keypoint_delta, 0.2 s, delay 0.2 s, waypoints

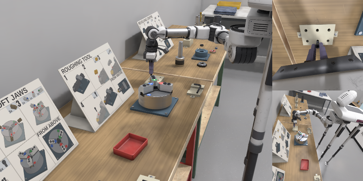R 82 617 1536, 0 100 0, -19 0 -98, 13. Base. Camera 688, 0 43 90, 100 1 0

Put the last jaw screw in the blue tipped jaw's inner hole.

R495464446493499486505499512 B499500500
